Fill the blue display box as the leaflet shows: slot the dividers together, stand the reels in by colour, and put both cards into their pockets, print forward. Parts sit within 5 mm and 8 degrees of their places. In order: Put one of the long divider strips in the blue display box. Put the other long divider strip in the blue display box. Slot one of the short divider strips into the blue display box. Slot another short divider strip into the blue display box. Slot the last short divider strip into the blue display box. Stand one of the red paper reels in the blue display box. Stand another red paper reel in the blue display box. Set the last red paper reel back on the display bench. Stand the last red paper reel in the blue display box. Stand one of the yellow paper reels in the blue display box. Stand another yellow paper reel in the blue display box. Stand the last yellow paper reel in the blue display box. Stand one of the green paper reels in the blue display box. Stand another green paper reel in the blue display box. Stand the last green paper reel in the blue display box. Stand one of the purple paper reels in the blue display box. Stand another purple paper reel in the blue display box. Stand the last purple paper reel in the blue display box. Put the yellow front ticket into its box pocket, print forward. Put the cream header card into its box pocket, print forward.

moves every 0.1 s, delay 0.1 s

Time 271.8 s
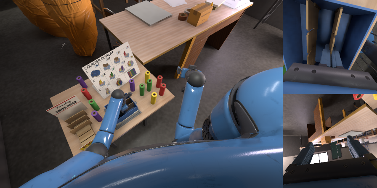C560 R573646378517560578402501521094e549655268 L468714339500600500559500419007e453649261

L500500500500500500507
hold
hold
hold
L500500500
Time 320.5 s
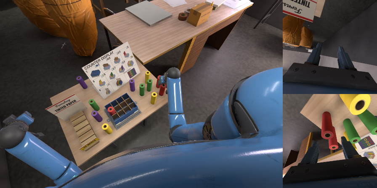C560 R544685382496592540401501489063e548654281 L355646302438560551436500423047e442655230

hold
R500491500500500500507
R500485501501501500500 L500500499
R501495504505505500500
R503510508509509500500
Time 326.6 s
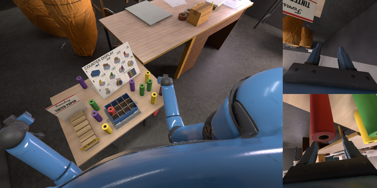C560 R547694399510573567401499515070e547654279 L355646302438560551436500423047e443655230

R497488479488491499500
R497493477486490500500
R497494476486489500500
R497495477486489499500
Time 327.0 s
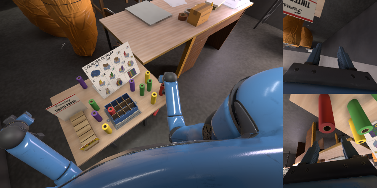C560 R546688390502583556400501502063e548654279 L355646302438560551436500423047e443655230

R498497483489492499500
R498498490493495500500
R499499495
hold
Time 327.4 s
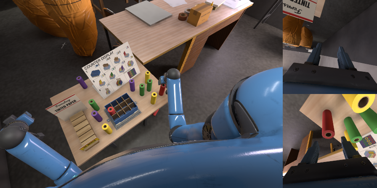C560 R544686383497591542401501489063e548654281 L355646302438560551436500423047e443655230

hold
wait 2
R501500500
R501501500
hold
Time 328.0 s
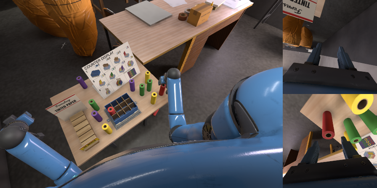C560 R545686382496591541401501489063e548654281 L355646302438560551436500423047e443655230

hold
hold
R501506499
R501513499499500500500
R501522499
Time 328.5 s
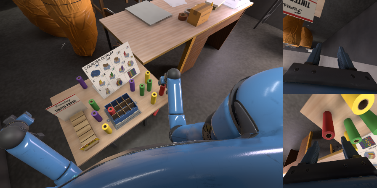C560 R545687382496591541401501489063e548654280 L355646302438560551436500423047e443655230

R501527499
R501524499500500501500
R501516499
R501508499
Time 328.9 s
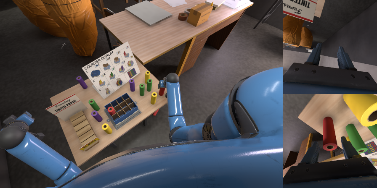C560 R545698382496591540401500489063e548654279 L355646302438560551436500423047e443655230

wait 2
R500500500500500500460
R500500500500500500460
R500500500500500500460
hold
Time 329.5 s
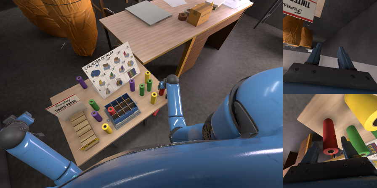C560 R545700382495591540401500489063e548654278 L355646302438560551436500423047e443655230

R500499500500500500460
R500499500500500500460
R500499500500500500490
R500500500500500500490
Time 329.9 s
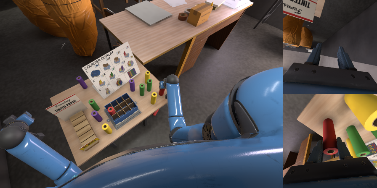C560 R545700382495591540401500489040e548654278 L355646302438560551436500423047e443655230

R500498500500500500490
R500491500
R499482500
R492470499500497500500
R482462498501494500500
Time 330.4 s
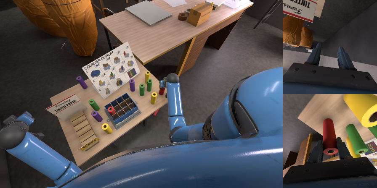C560 R545696382495591540401500489040e548654279 L355646302438560551436500423047e443655230

R467467494502489501500
R455476489502485501500
R452483484501483501500
R453486479500482501500
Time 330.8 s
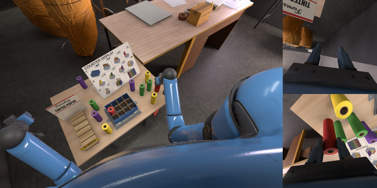C560 R531682379489590541404500473040e546654279 L355646302438560551436500423047e443655230

R456486474499482500500
R459486470499482499500
R460487467498481498500
R460489466498481499500
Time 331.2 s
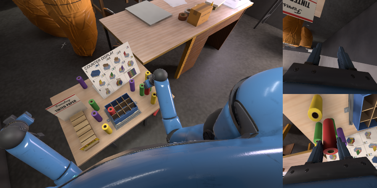C560 R512676368479591536414500448040e544654276 L355646302438560551436500423047e443655230

R460490466499482500500
R460492465499482500500
R460494464499481500500
R460495464499481501500
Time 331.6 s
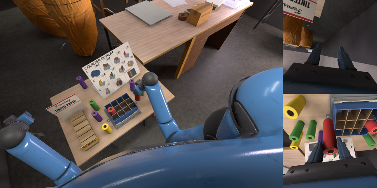C560 R494672353472592528432501427040e543655274 L355646302438560551436500423047e443655230

R461494464499482501500
R462493463499482500500
R464492463499481500500
R466493464500481501500
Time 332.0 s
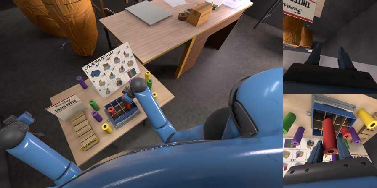C560 R476669337465592518455500411040e540655273 L355646302438560551436500423047e443655230

R467498466500482502500
R470504470500484502500
R480510482500490501500
R490514494500495500500
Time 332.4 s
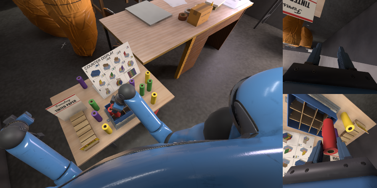C560 R462668323460592508481500402040e537654272 L355646302438560551436500423047e443655230

R496510500
hold
hold
hold
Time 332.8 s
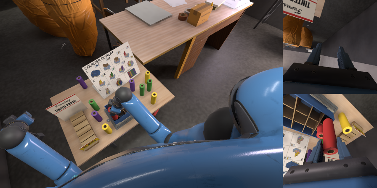C560 R459672321460592506485500401040e537654272 L355646302438560551436500423047e443655230

R499503502
R499507505
R499508504
R499509501
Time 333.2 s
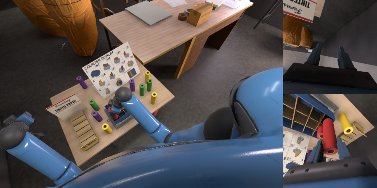C560 R459674322460592506485500401040e537654272 L355646302438560551436500423047e443655230

R500517500
R501526500
R501535499
R501540499
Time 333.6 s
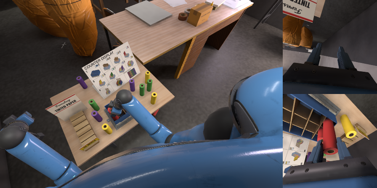C560 R459682323460592506485500401040e539655270 L355646302438560551436500423047e443655230

R500534500
R500524500
R500512500
R501503499
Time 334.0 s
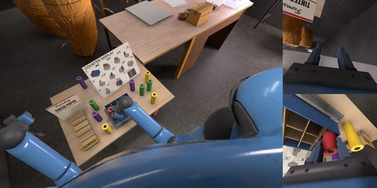C560 R459697323460592506485500401040e542655268 L355646302438560551436500423047e443655230

R501500499
hold
R500500500499500500510
R500500500499500500507
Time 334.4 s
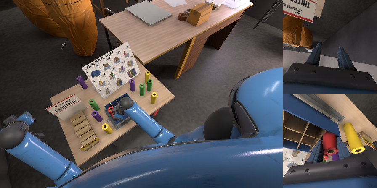C560 R459698323460591506485500401040e543655267 L355646302438560551436500423047e443655230

hold
hold
R500498500
R500491500
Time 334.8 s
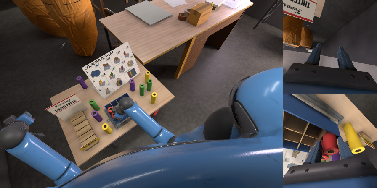C560 R459698323460591506485499401047e542655268 L355646302438560551436500423047e443655230

R500484500
R500481500
R500481500
R500481501
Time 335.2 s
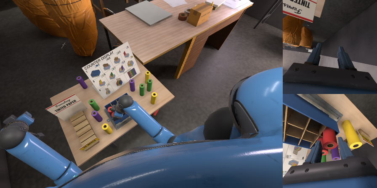C560 R459692323460591506485500401047e542655268 L355646302438560551436500423047e443655230

R502480503501502500500
R511474508502506501500
R522469513503510502500
R531477517504514503500
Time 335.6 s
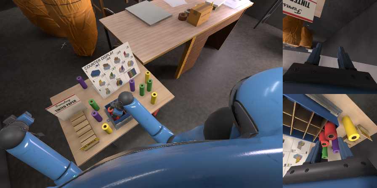C560 R461682324459591509481501402047e541655269 L355646302438560551436500423047e443655230

R536487520504516504500
R539491521505517504500
R541491522505517503500
R541489523505517503500
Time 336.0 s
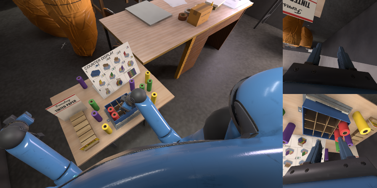C560 R474675332458588522461504408047e548655263 L355646302438560551436500423047e443655230

R542487524505517503500
R543485525505518502500
R544485525505518502500
R543485524505517503500
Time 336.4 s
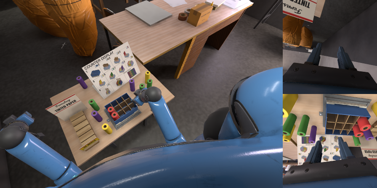C560 R495669343463584541436509424047e552655257 L355646302438560551436500423047e443655230

R543487523505517503500
R542488522505518503500
R542488521506518503500
R543488521506517502500
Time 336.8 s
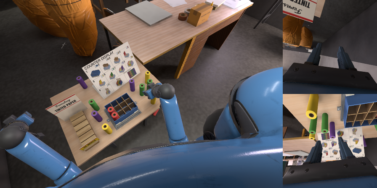C560 R514662353472578555417510444047e551655253 L355646302438560551436500423047e443655230

R544488520506517502500
R545487520506518503500
R546487521505518503500
R546486521505517502500
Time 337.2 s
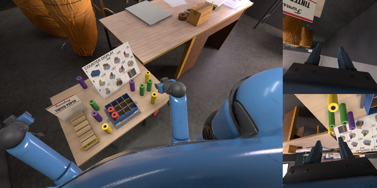C560 R534657362485572568405509469047e549655253 L355646302438560551436500423047e443655230

R546487521506517503500
R545488521506518503500
R544487520505518503500
R543487518505517503500
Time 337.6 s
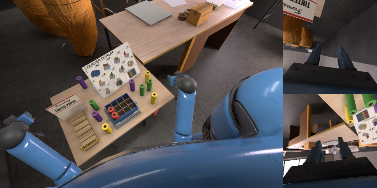C560 R554651370500566575400506495047e548655259 L355646302438560551436500423047e443655230

R540489516505516503500
R530492512504512502500
R519494508503508501500
R509497503
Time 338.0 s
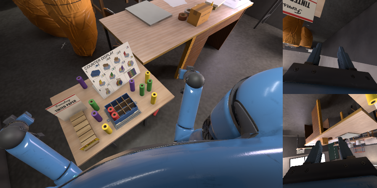C560 R571646377515561578402501518047e549655266 L355646302438560551436500423047e443655230

hold
hold
hold
hold
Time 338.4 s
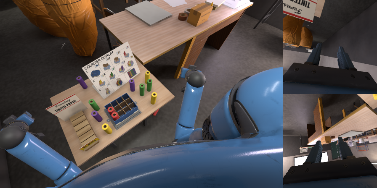C560 R573646378517560578402500521047e549655267 L355646302438560551436500423047e443655230

hold
B499497502
B499493504
B499490507
B499487509
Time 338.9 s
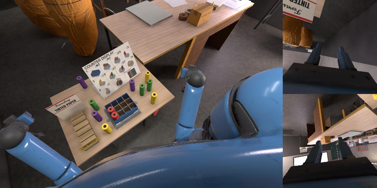C560 R574646378517560578402501521047e550655267 L355646302438560551436500423047e443655230

B498483511
B498480514
B498477516
B497474518
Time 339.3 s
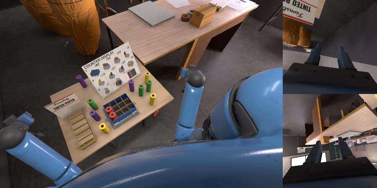C560 R573646378517560578402500521047e549655267 L355646302438560551436500423047e443655230

B497471520
B497468522
B497465524
B496463526
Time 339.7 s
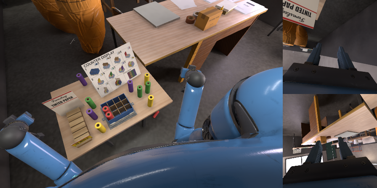C560 R573646378517560578402501521047e550655268 L355646302438560551436500423047e443655231

B496460528
B496457529
B496455531
B496454532
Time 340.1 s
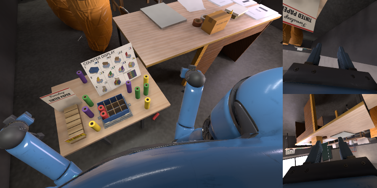C560 R573646378517560578402501521047e550655267 L355646302438560551436500423047e443655230

R501500501 B496451534
B496449535
B496448536
B496447536
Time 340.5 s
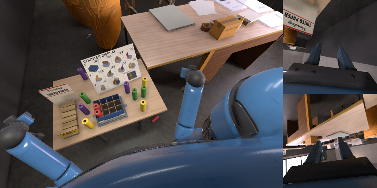C560 R573646378517560578402501521047e550655268 L355646302438560551436500423047e443655230

B495445537
B495444539
B495444539
B496443539
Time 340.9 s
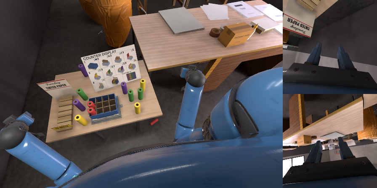C560 R573646378517560578402500521047e549655268 L355646302438560551436500423047e443655230

B496442540
B495442540
B495442540
B495442540
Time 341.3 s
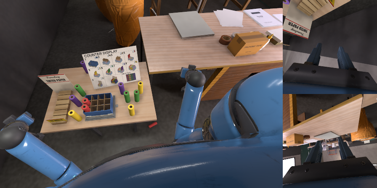C560 R573646378517560578402500521047e549655267 L355646302438560551436500423047e443655230

B495442540
B495443540
B496444539
B496445538
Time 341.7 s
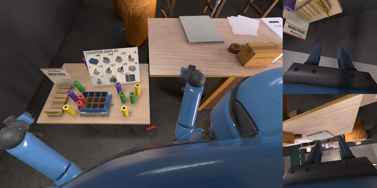C560 R573646378517560578402500521047e549655268 L355646302438560551436500423047e442655231

B496445537
B495447537
B495448536
B496450534
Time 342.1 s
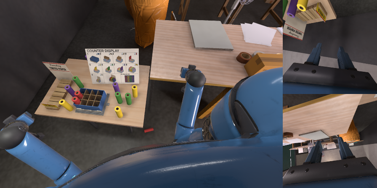C560 R573646378517560578402500521047e549655267 L355646302438560551436500423047e442655230

B496452533
L499500501 B496454532
B496456530
B496459529
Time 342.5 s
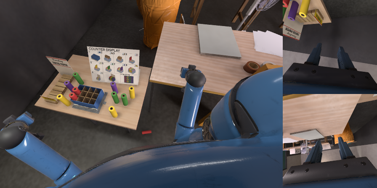C560 R573646378517560578402500521047e549655268 L355646302438560551436500423047e442655230

B496461527
B497463525
B497466523
B497469522
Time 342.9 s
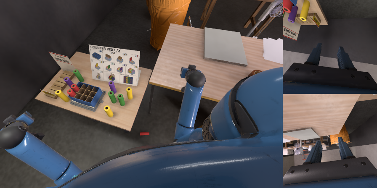C560 R573646378517560578402500521047e549655268 L355646302438560551436500423047e442655230

B497472519
B497475517
B498479515
B498482513
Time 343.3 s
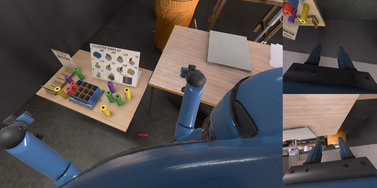C560 R573646378517560578402500521047e549655267 L355646302438560551436500423047e442655230

B498485511
B499488509
B499491506
B499494503
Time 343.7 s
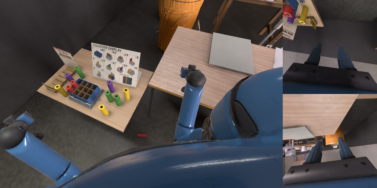C560 R573646378517560578402500521047e549655267 L355646302438560551436500423047e442655230

hold
hold
hold
hold
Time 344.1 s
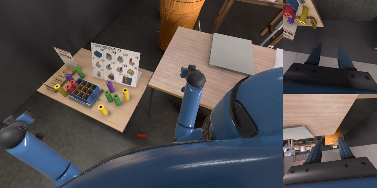C560 R573646378517560578402500521047e549655267 L355646302438560551436500423047e442655230

hold
hold
R497505501499498499533
R492511502497495498500
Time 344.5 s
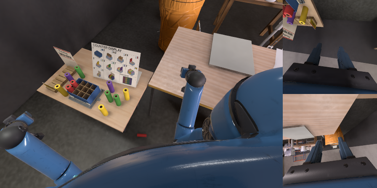C560 R573646378517560578402500521047e549655267 L355646302438560551436500423047e443655230

R486520503494491497500
R480528504492487495500
R477532504492485494500
R477533502492484495500
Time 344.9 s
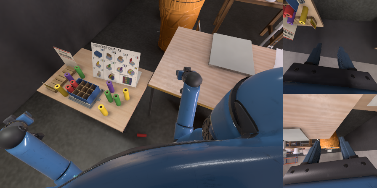C560 R567654380510565575401507508062e549655267 L355646302438560551436500423047e443655230

R477533500492484495500
R477533499492484495500
R476533497492484496500
R475533495493484496500
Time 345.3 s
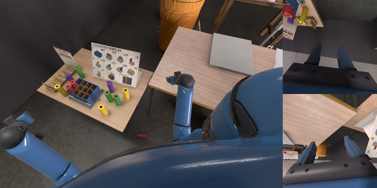C560 R557669380498574567403514482080e549655267 L355646302438560551436500423047e442655230

R475533494493484496500
R476533492493483497500
R476532490494483497500
R477531489494483497500
